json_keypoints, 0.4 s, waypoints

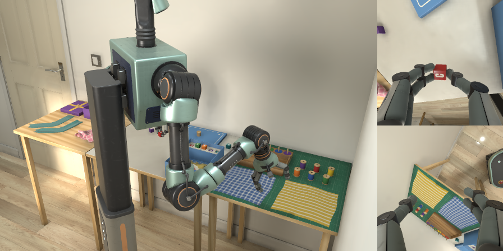R 434 -268 1049, 42 0 -91, -85 34 -40, 92, tips 0 -55 146, 12 54 147, -12 54 147. L 281 519 923, -12 18 -98, 16 -97 -19, 19, tips 0 19 145, 12 -19 146, -12 -17 147. Base. Camera -313 -1114 1819, 38 81 -44, 91 -42 0
{"right": {"points": [382.8, -268.5, 1158.0, 481.3, -287.1, 1071.6, 386.1, -249.4, 1027.1], "thumb": [0.0, -54.8, 145.5], "index": [11.5, 53.8, 146.7], "middle": [-11.5, 53.9, 146.8]}, "left": {"points": [294.6, 497.7, 1040.1, 283.9, 499.7, 918.9, 277.6, 537.9, 926.6], "thumb": [0.0, 18.9, 145.4], "index": [11.5, -18.6, 146.2], "middle": [-11.5, -16.7, 146.6]}, "base": [0.0, 0.0, 0.000]}

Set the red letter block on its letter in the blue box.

{"right": {"points": [382.9, -268.6, 1158.0, 481.5, -287.2, 1071.6, 386.0, -249.3, 1027.0], "thumb": [0.0, -55.1, 145.5], "index": [11.5, 54.2, 146.7], "middle": [-11.5, 54.3, 146.8]}, "left": {"points": [336.6, 456.1, 1051.2, 329.7, 468.7, 931.5, 336.4, 492.1, 936.1], "thumb": [0.0, 8.2, 141.7], "index": [11.5, -12.9, 144.5], "middle": [-11.5, -6.5, 143.2]}, "base": [0.1, -0.1, 0.000]}
